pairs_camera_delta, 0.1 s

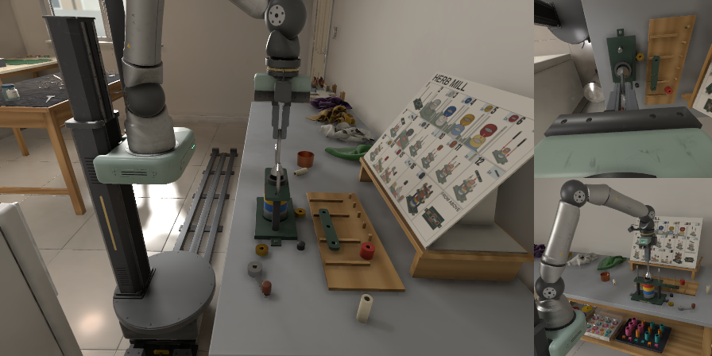R 27 -99 635, -3 88 47, 100 2 2, 7. Base. Camera 1240, 3 -88 -47

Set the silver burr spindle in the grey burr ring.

position x=+0 y=+3 z=+2 grip=-7
